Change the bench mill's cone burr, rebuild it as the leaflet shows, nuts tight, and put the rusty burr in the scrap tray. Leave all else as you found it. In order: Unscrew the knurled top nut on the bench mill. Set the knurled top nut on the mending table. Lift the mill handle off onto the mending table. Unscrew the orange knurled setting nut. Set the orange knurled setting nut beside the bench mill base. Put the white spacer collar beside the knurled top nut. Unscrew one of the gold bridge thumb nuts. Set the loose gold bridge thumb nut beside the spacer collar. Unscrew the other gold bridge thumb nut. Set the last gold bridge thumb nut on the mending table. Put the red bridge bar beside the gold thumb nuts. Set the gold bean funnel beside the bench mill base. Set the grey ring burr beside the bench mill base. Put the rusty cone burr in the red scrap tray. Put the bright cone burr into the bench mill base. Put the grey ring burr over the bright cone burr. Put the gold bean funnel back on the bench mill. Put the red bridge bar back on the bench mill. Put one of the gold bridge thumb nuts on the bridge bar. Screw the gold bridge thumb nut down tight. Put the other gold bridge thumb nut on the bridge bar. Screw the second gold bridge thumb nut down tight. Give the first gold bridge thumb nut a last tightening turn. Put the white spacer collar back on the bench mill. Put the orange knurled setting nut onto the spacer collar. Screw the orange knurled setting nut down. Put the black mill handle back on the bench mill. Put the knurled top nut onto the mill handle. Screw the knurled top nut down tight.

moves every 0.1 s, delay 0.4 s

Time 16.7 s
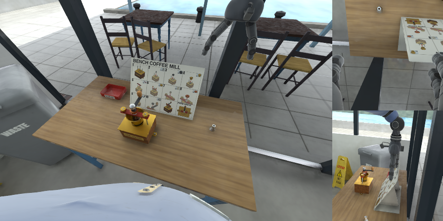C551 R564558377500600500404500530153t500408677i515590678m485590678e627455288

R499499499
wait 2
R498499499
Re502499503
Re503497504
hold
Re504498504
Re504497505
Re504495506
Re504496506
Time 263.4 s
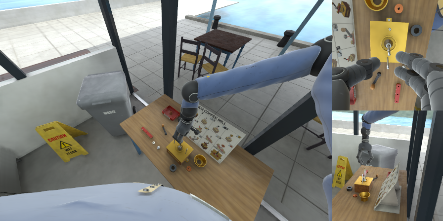C551 R525671338500600500426500432029t500474677i515525678m485525678e624545340

R483537461500534499500t500499500e480541512
R483544462500532499500e476548510
R484548465500529500500e481553505
R486551469500527500500e486555501
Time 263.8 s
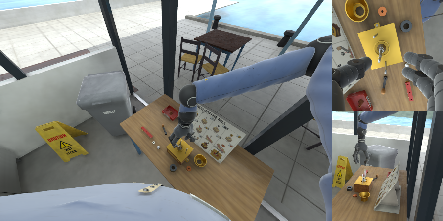C551 R521672330499600500407500463057t500460677i515539678m485539678e621547342

R489552475500522500500e490554497
R492549482500516500500e495549493
R495541488500509500500e499539491
R496534493e502529492
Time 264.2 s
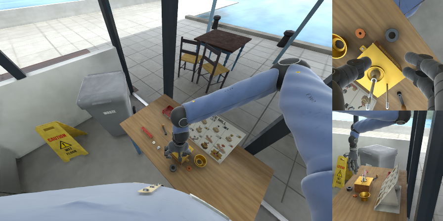C551 R515692315500600500400500507058t500459677i515539678m485540678e611566346

R497524497
R499516498
R499506499
hold
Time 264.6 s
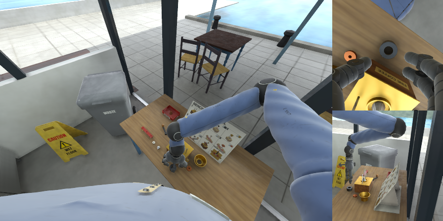C551 R512711309500600500404500527058t500459677i515539678m485540678e606587344

R499499499
hold
R499501500
R499510500
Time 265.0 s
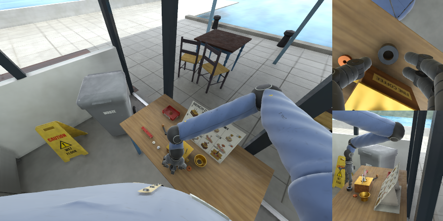C551 R512717308500600500404500527058t500459677i515539678m485540678e606593343

R499520499
R499524499
R499523499
R499518500e503512494
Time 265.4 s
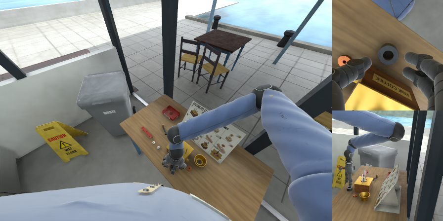C551 R512718308500600500404500527058t500459677i515539678m485540678e606593343

R498512499e503506497
hold
R499501499
hold
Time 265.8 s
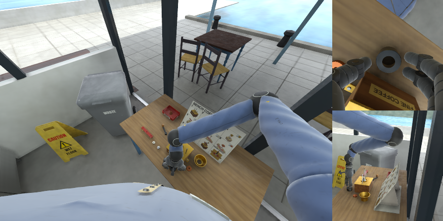C551 R512728308500600500404500527058t500459677i515539678m485540678e606600340

hold
Rt500504500i500496500m500496500
Rt500505500i500495500m500495500
Rt500505500i500495500m500495500
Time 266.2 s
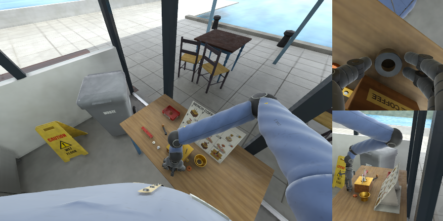C551 R512730308500600500404500527058t500459677i515539678m485540678e606602339

Rt500505500i500495500m500495500
Rt500505500i500495500m500495500
Rt500505500i500495500m500495500
Rt500501500i500499500m500499500
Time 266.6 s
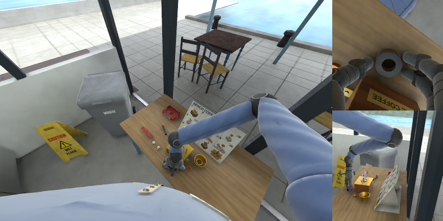C551 R512730308500600500404500527051t500463677i515536678m485536678e606602339

Rt500506498i500496499m500496499
Rt500510497i500493498m500493498
Rt500513496i500491497m500491497
hold
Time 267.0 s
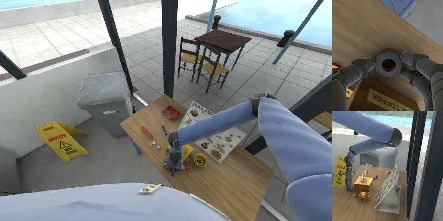C551 R512730308500600500404500527044t500466677i515532679m485532678e606602339

Ri500490498m500490498
hold
hold
R499492500
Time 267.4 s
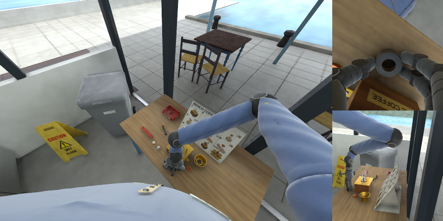C551 R512730308500600500404500527041t500468676i515531678m485532678e606602339

R499485500
R499475499
R499467499500499500500
R499457501500496500500e502467510
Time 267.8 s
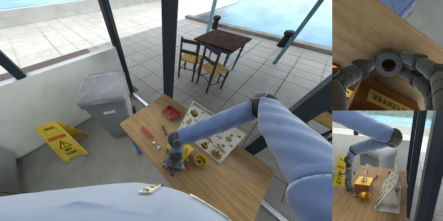C551 R512730308500600500404500527041t500468676i515531678m485531678e606602339

R500450504500492500500e501458512
R502444508500486499500e504449513
R504441512500481499500e508447509
R506441518500477499500e513443505
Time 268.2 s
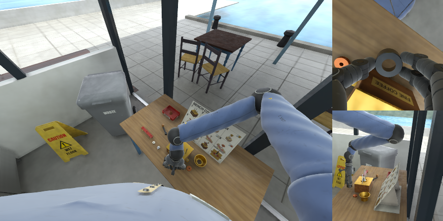C551 R512719308499600500403499526041t500468676i515531678m485531678e607596341

R509444524500474500500e519444498
R512448531500471500500e525444493
R515454536500468500500
R515466539500465499500
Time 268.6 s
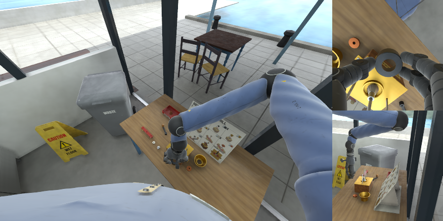C551 R514696312500600501400500504041t500468676i515531678m485531678e608576346

R515479539500463499500
R512499533500469500500
R507526523500482500500e508514496
R504547511501493500500
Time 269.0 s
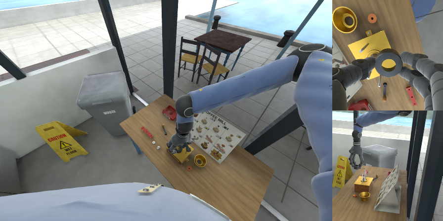C551 R520676325499600500408500461041t500468676i515531678m485531678e616554344

R501552504
R499548499501500500500
R499540498e497530499
R499530498
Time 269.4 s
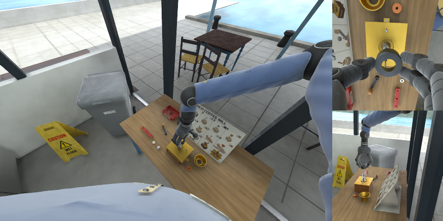C551 R524680338500600499428499431041t500468676i515531678m485531678e622550341

R499520498
R498511498
R499503499
hold
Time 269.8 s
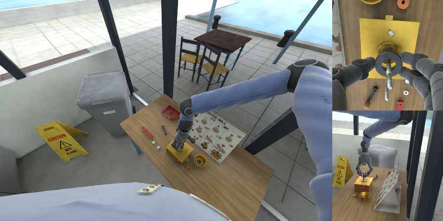C551 R525699338500600499428499430041t500468676i515531678m485531678e621565341

hold
hold
R499499499
R499500500
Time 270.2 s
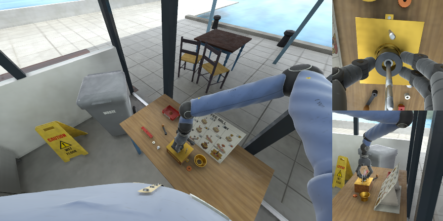C551 R525704338500600500428500430041t500468676i515531678m485531678e621569341

R499502500
R499503499
R499503499
R499503499
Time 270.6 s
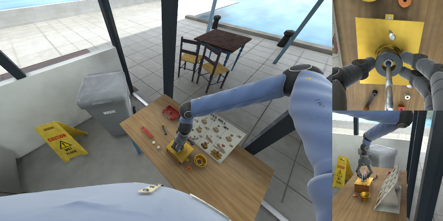C551 R525704338500600500428500430041t500468676i515531678m485531678e621569341

R499503500
R499503500
R498503500
R498504499
